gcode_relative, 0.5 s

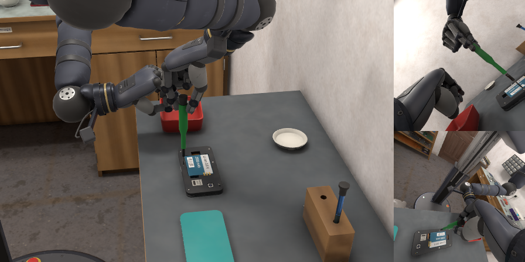R 431 -91 1022, -2 3 -100, -95 31 3, 1, tips 15 37 124, 16 61 125, 7 45 63, -10 43 56, -22 42 51. L 418 21 961, 83 26 -49, -51 2 -86, 0, tips 21 -44 81, 17 -48 124, 6 -44 74, -10 -40 66, -23 -38 60. Base. Camera 509 -868 1489, -6 83 -56, 100 7 -1

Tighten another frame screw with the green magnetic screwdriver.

T1 G91 G1 X0.3 Y-2.7 Z0.0 A-0.1 B-0.1 C-30.4 S0.0
